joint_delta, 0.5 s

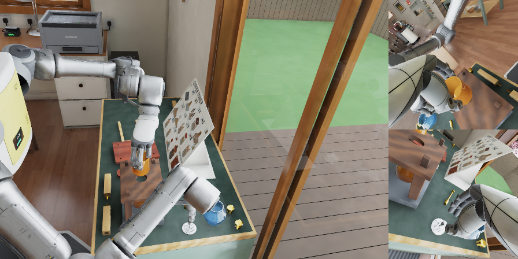R joints 37 39 -22 99 77 -85 -37, 643 -214 86, 0 0 -100, 22 98 0, 28, tips 15 28 134, 26 73 135, 7 73 135, -11 43 72. L joints 72 32 -55 117 92 -71 -11, 487 -89 229, 0 1 -100, 27 96 1, 50, tips 13 -16 134, 25 -82 135, 7 -83 136, -11 -47 60. Torso joints 722. Base. Camera 452 -827 866, 22 79 -57, 97 -21 9

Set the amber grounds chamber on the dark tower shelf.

R500500500500500500500499t500501500i500500500m500500500r500501500 L486495489501479511499485t501478497i499510499m500511497r500500500 B500500500
